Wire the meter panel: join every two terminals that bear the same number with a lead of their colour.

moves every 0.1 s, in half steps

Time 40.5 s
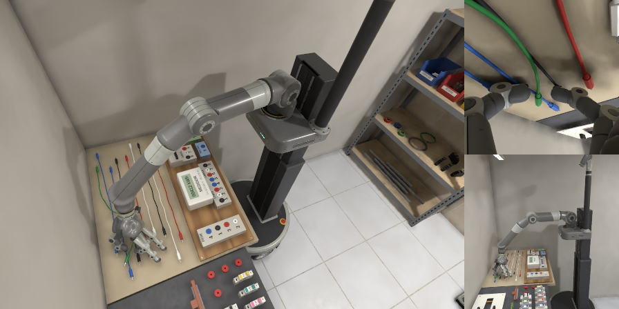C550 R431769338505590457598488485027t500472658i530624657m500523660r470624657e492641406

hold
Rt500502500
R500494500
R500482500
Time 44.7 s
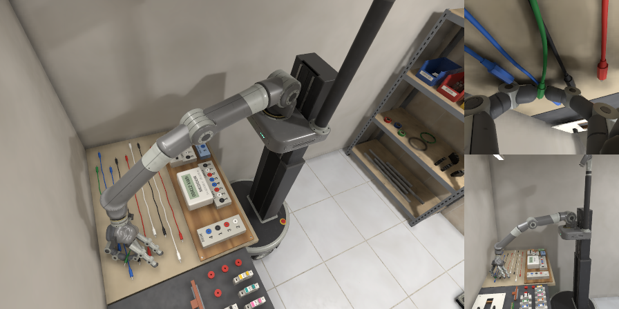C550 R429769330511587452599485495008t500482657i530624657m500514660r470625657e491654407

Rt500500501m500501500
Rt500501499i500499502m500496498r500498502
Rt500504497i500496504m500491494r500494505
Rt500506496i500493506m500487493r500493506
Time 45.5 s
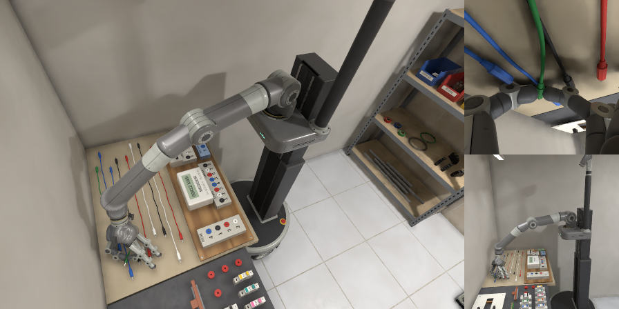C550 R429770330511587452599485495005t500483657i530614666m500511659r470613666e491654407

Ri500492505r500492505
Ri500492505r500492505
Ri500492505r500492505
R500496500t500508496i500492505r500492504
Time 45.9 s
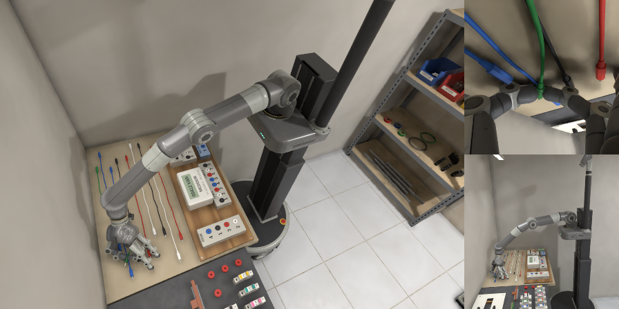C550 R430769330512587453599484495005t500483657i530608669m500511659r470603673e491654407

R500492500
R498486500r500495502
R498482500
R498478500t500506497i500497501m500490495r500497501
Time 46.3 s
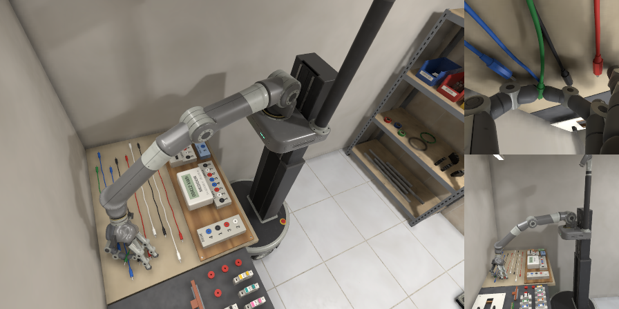C550 R430767330511587452599484495005t500483657i530602673m500511659r470596675e491651407

R500480500t500504498i500497501m500494497
R500486500t500503499i500497501m500495498
Ri500496502
Ri500496502
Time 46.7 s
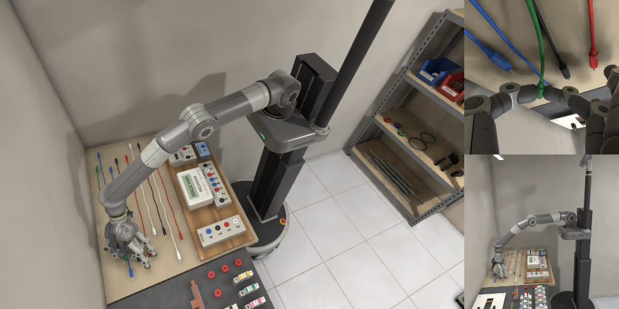C550 R430764331511587452599485495005t500483658i530598675m500512660r470594676e491648407

Rt500504498m500494497
R500496500t500505498i500499500m500493497r500502500
R501478504t500507496i500501499m500489494r500503499
R501458508500500502500t500508496i500501499m500488494r500501500
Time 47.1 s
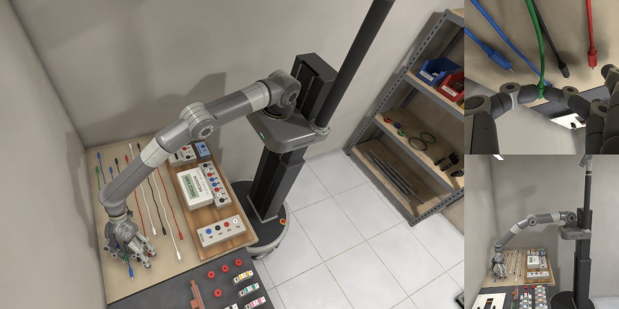C550 R430762331511587452599485495005t500483658i530595676m500511660r470596676e491645407

R503444519501500508500t500509495m500486492e505414505
R507442532504502515500t500508495i500499500m500488493r500499500e511392508
R507444544504504523500t500509495m500486492e521384506
R510454552505504529500t500511494m500484490
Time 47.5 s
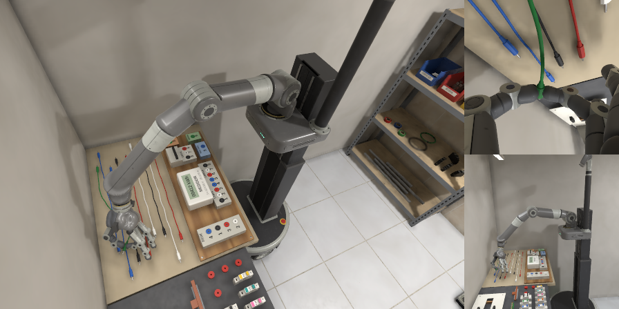C550 R430750337500588453600496493005t500483658i530595676m500511660r470595676e493623408

R511460557509504532500t500509495i500499501m500487492r500499501
R512462563511502534500t500510494m500484490
R513466571513502534500t500512493m500481488r500499500
R513472581513502531500r500499500
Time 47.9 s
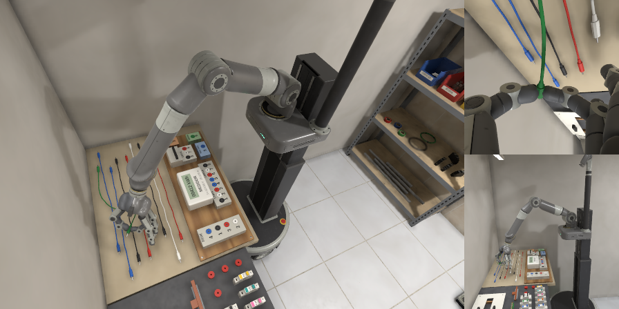C550 R432741351475588460597523492004t500484658i530594677m500511660r470594677e498602415

R514476585516500527500e474450597
R512476587516500527500t500514491m500479486e476464595
R511476591518498525500t500515490m500476484r500501500e492466572
R514478598520496524500t500517489i500501500m500474482e506464550
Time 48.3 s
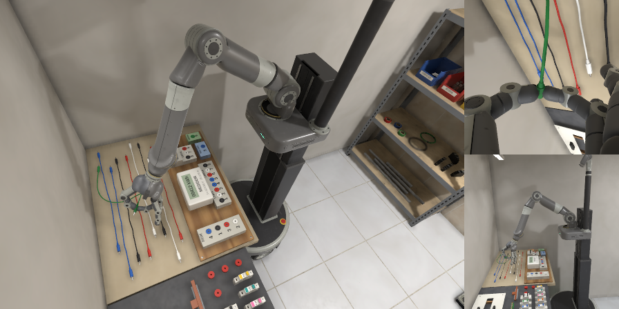C550 R435735371457585470590544496004t500484658i530594677m500511660r470594676e494593435

R514482602523498522500
R513486606523498520500
R511488607526498516500
R511490607526498512500
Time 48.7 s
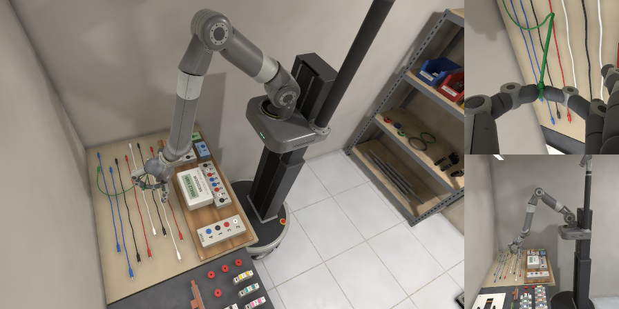C550 R438732395445582483582557508004t500484658i530595677m500511660r470595676e498585441

R513492606529500511500
R511496605531502507500
R511496603532502505500
R511498603534504502500
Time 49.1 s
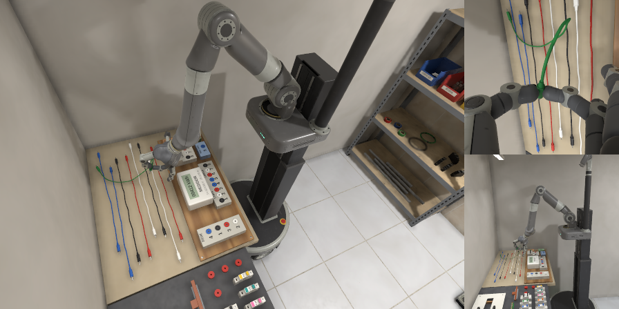C550 R440730418440580501578559521004t500484658i530595677m500511660r470595676e503580439

R509502603536506500500
R508504599539508496500
R508506597544512493500
R509508595546516491500
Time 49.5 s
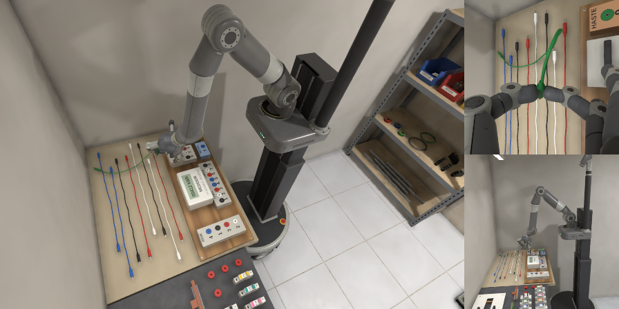C550 R442730439442578523580550532004t500484658i530595677m500512660r470595676e506581431

R508512588547518487500e493540444
R505514582547522483500
R504520578548526481500
R502524573548528479500
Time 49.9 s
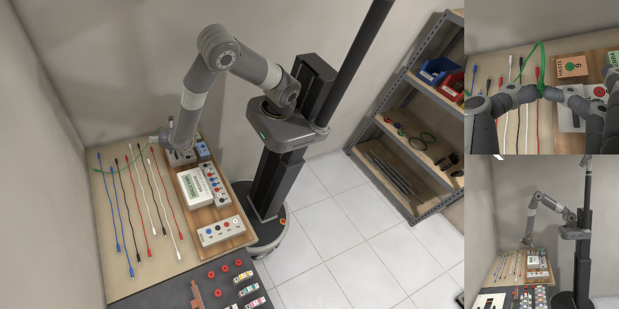C550 R445733462458568560590526534004t500484658i530595677m500512660r470595676e502591420

R503530569551530476500
R501536567549534474500
R502544559540530476500
R502550547529522482500
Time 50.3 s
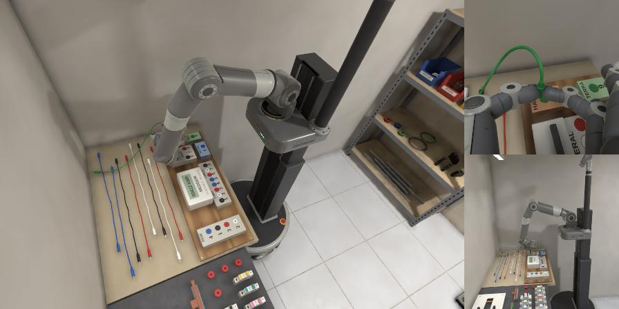C550 R446740477486547587599498517004t500484658i530595677m500512660r470595676e491615416

R503548531515512492500
R502540514504504499500
R501524506t500516489m500475482
Rt500513492i500498500m500479487r500497501
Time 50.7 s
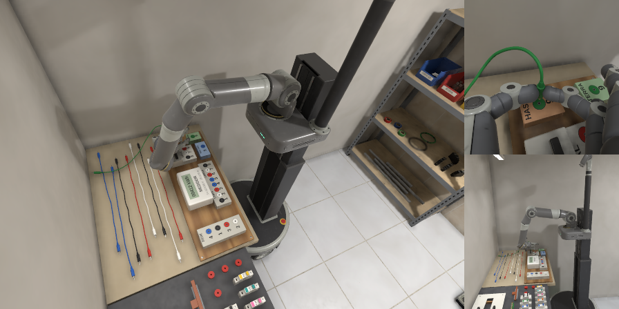C550 R447748482493541591599493510004t500484658i530595677m500512660r470595676e487628416

Rt500509494i500497501m500484491r500495502
Rt500508495i500497501m500487493r500497501
Ri500499500r500500499
Ri500501499r500502499
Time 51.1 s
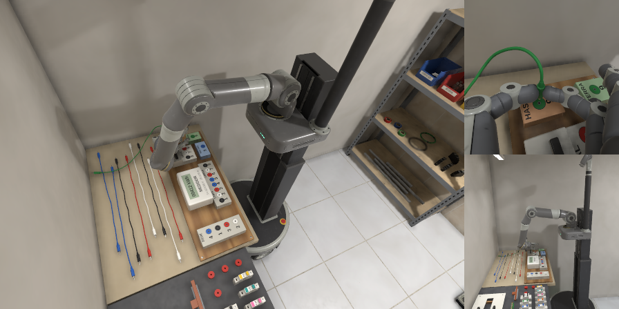C550 R447748482493541591599494511004t500484658i530592677m500511660r470591678e487628416

hold
R500500500i500504499r500504499
Ri500514493r500514493
Ri500516491r500516491
Ri500516490r500516490
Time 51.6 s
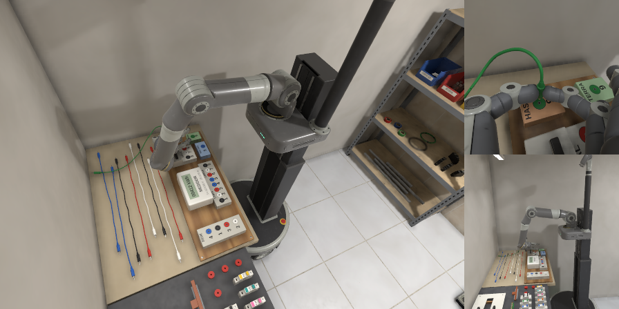C550 R447748482493541591599494511004t500484658i530604671m500511660r470604671e487628416

Ri500515490r500515490
Ri500513491r500513491
Ri500510493r500510492
Ri500508494r500508493
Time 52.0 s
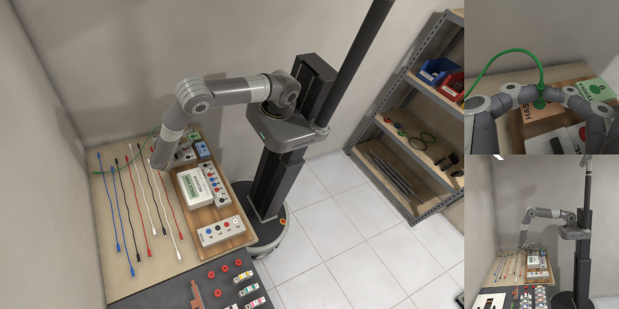C550 R447748482493541591599494511004t500484658i530619661m500511660r470619661e487628416

Ri500505496
hold
hold
R500510500
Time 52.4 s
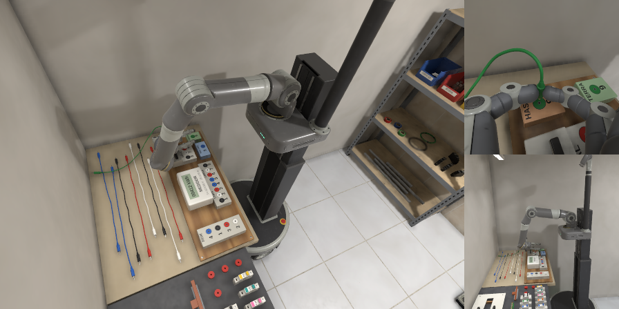C550 R447748482493541591599494511004t500484658i530626656m500511660r470625656e487628416

R502516498
R502514498
R500510500
R500508500
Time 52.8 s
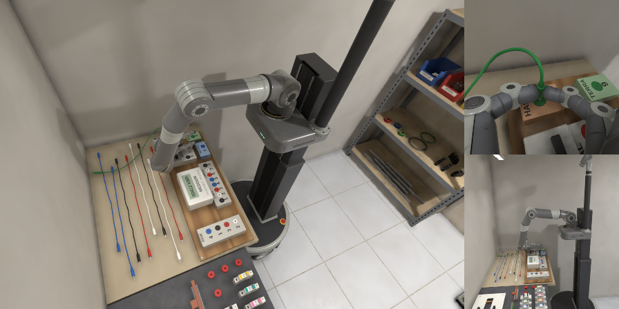C550 R447751482493541591599494511004t500484658i530626656m500511660r470626656e487631415

R500506500
R500504500
hold
R500502500
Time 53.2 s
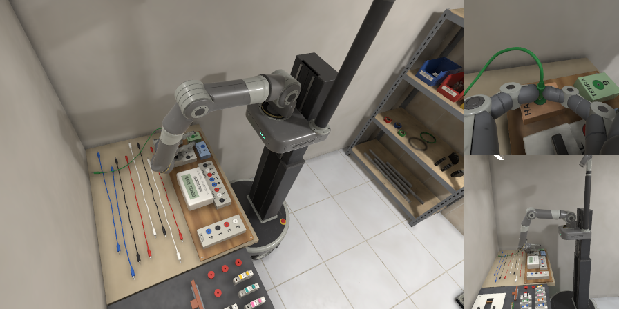C550 R447752482493541591599494511004t500484658i530626656m500511660r470626656e487632415

hold
R500502500
R500502500
R500502500
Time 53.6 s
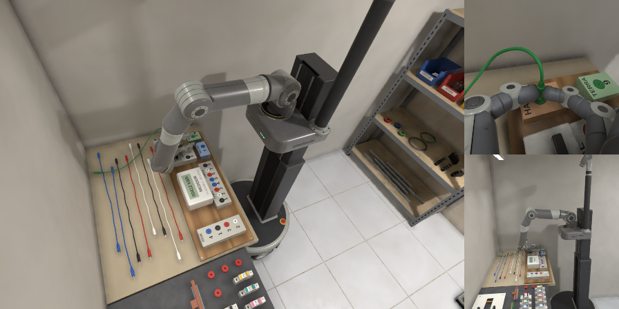C550 R447753482493541591599494511004t500484658i530626656m500511660r470626656e486632415

R500502500
R500502500
R500502500
R500502500
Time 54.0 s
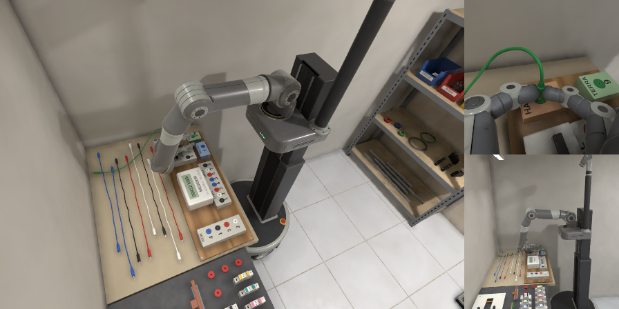C550 R447753482493541591599494511004t500484658i530626656m500511660r470626656e486633415

R500504500
hold
R500504500
hold
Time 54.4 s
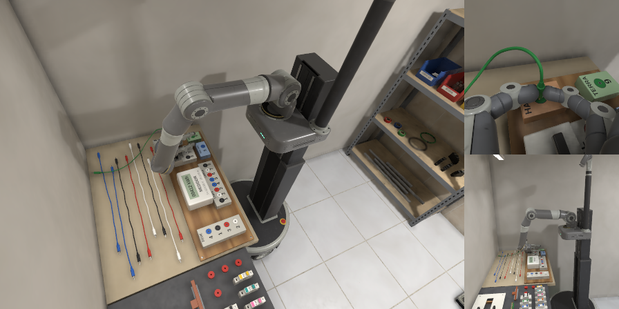C550 R447754482493541591599494511004t500484658i530626656m500512660r470626656e486633415

hold
hold
hold
Rt500506497m500490495
R502500502500500498500t500502499m500496499
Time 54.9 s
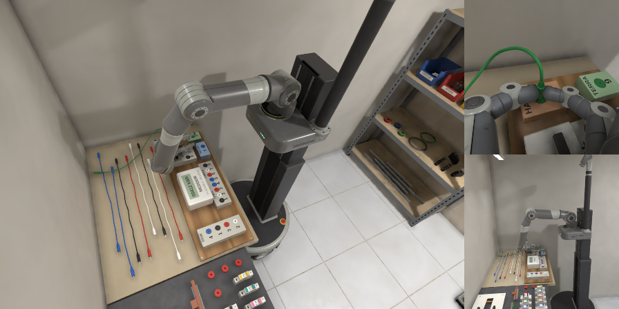C550 R447754482493541591599494511004t500484658i530626656m500512660r470626656e486633415

R503494505501502496500t500499500m500501500
R503490509499502494500t500498500m500502500
R502486511497502493500t500497499m500503499
R502486511499502494500t500495500m500506500
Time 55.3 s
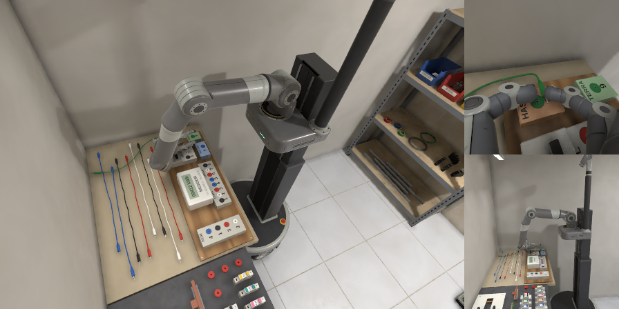C550 R447751483496542591599489510009t500481658i530626656m500514660r470626656e486630417

R503492507t500497500i500499501m500506500r500500501
R502498502500500498500m500504500
Rr500499501
hold
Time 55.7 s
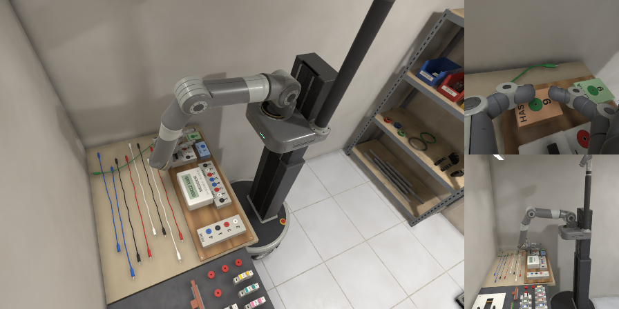C550 R448751484497542591599488509017t500479658i530625657m500519660r470625656e486630418

hold
hold
hold
hold
Rt500505500m500495500
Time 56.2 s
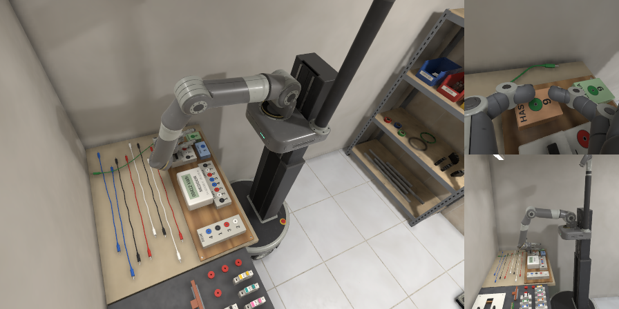C550 R448751484497542591599488509017t500479658i530625657m500519660r470625656e486630418

hold
Rt500505500m500495500
Rt500504500m500495499
Rt500503500m500495500
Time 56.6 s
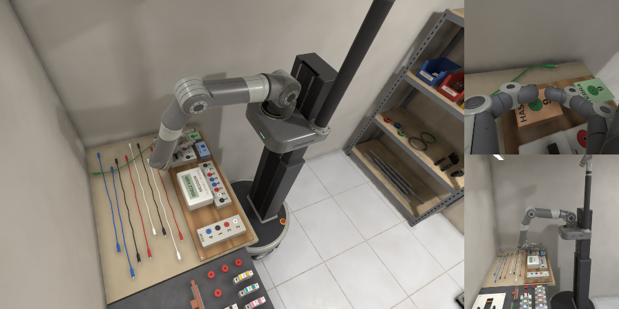C550 R448751484497542591599488509006t500484658i530625657m500513660r470625656e486630418

Rt500503500m500495500
Rt500504500m500495500
Rt500504500
Rt500504500
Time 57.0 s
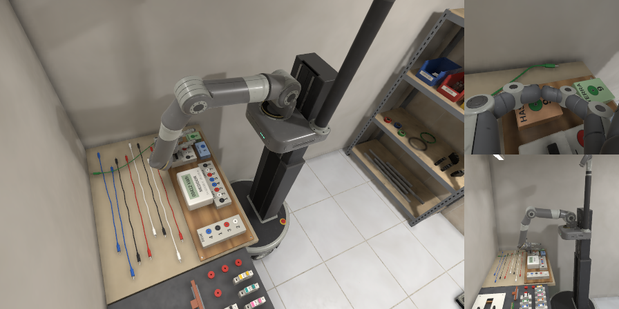C550 R448751484497542591599488509000t500488658i530625657m500508661r470625656e486630418

Rt500501499i500499501m500497498r500498502
Rt500501499i500496503m500496498r500494505
Ri500494505m500495498r500493506
Rt500502499i500495505m500496498r500492506
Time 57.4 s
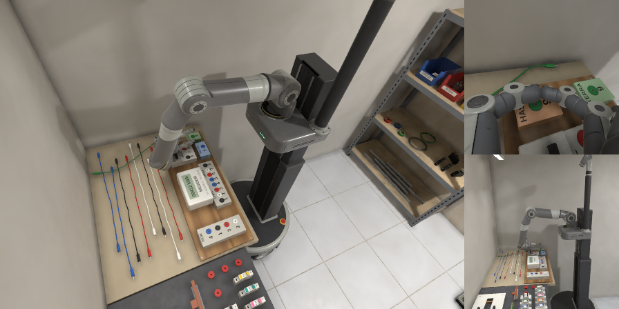C550 R448751484497542591599488509000t500488658i530620661m500507660r470619661e486630418

R500506500i500492506r500493506
R500512500i500495504r500493505
R500516500i500499501
R500516500t500501498m500497498r500498501
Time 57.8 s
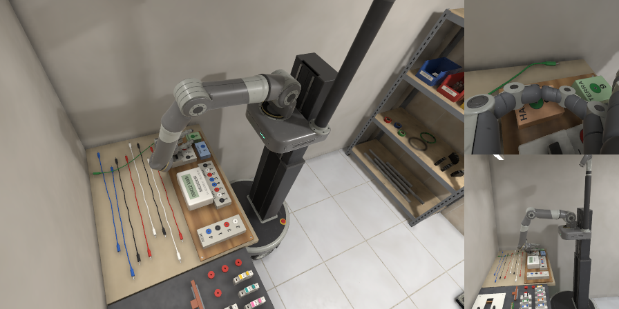C550 R448754484497542591599488509000t500488658i530614666m500507660r470611667e485632418

R500514500r500499501
R500514500t500501499
hold
hold
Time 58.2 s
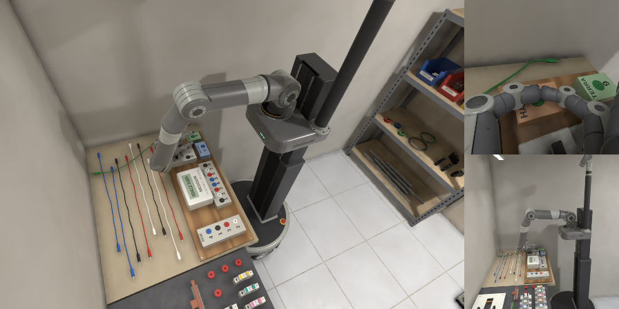C550 R448756484497542591599488509000t500487658i530617664m500507660r470611668e485634418

Rt500501499m500498499r500499500
hold
R500498500
R498482498495498505500t500497500i500502498m500503500r500503498
R497462493490496511500t500491501i500505496m500511500r500510493
